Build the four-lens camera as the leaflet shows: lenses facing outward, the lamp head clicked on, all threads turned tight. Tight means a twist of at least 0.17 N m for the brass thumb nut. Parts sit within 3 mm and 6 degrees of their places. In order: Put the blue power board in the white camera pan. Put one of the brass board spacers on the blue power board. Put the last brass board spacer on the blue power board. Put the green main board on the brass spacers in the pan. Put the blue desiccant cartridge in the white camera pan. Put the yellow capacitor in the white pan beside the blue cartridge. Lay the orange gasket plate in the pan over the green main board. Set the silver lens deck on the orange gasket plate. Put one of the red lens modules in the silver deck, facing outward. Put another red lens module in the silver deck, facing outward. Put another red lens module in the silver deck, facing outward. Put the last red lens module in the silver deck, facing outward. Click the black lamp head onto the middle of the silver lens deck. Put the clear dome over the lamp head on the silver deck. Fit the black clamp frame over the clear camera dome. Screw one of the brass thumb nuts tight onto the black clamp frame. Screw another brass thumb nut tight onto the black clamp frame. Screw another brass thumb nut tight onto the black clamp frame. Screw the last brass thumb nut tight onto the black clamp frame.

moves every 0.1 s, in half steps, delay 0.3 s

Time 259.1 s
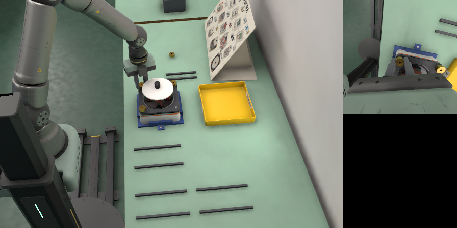C548 R465764526500600500596500528022e411640494

R500502500499610498500
R500502500499612498500
R500502500499612498500
R500502500499610498500e472516536
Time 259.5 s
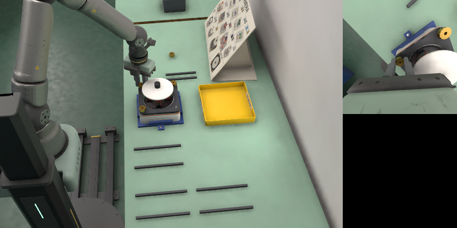C548 R465764526500600500585500447022e407642499

R500502500500610500500
R500502500500612500500
R500502500500612500500
R500502500502610499500e470524540
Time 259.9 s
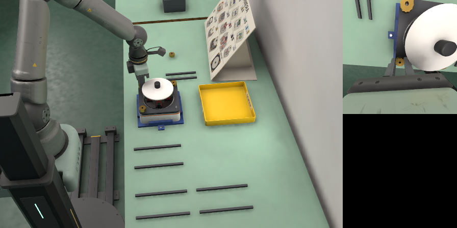C548 R465764526500600500516500401022e402644505

R500502500502610499500
R500502500499612498500
R500502500499610498500
R500502500499610498500
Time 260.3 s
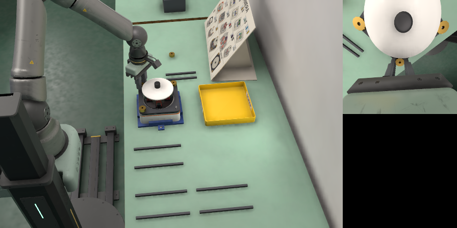C548 R465764526500600500437500422022e396649513

R501500502499610498500
R501500502499602498500
R501500502499564498500
hold
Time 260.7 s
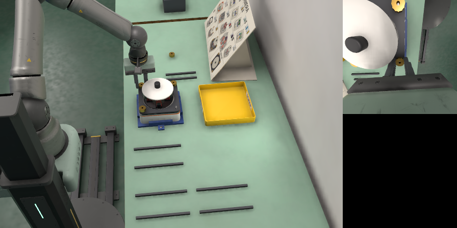C548 R465764526500600500400500496022e390655522

R501500502502504499500
hold
R501500502502500499510
R501500502502500499508
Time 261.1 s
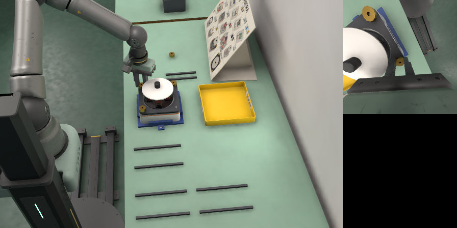C548 R465764526500600499406500534022e387660527

hold
hold
R505500496499496498500
R505498496491482492500e480508507
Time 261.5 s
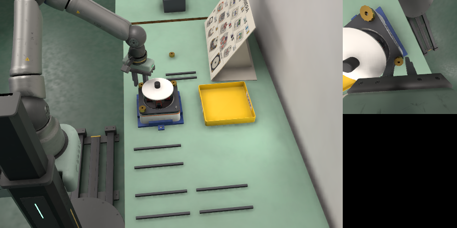C548 R465764527500600500406500535029e386660527

R505498496484462485500
R505496496484430489500
R502498499486400501500
R500500500488388507500
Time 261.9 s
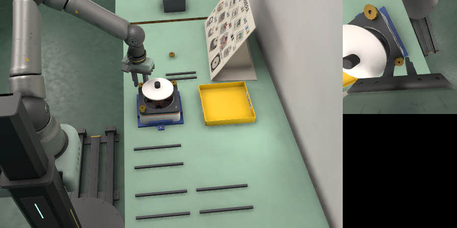C548 R465764526505600496404506526030e384661527

R500500500489386508500
R499500498490388510500
R500500500488388511500
R500500500487388510500e529474465
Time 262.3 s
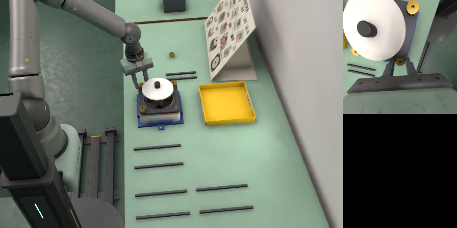C548 R465764526510599491412505453030e385656522

R500500500489386508500
R500500500490388510500
R500498500488388511500
R498500501488388511500
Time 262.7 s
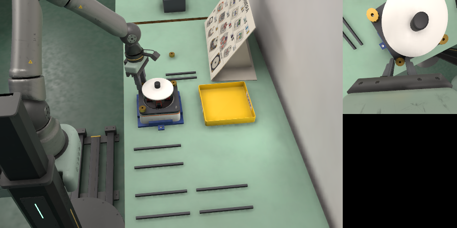C548 R465764526510599491479494403030e392648513

R500500500488388511500
R502500499489388508500e522490473
R500500500489388508500
R498500501488386511500
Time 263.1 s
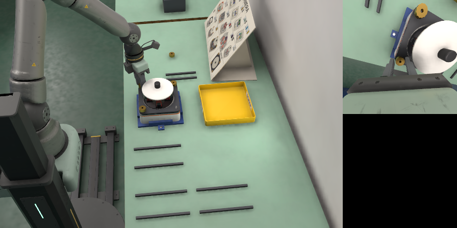C548 R465764526510599491561487421030e399643505

R500500500488386511500
R500500500490388510500
R500500500490388510500
R500500500489388508500
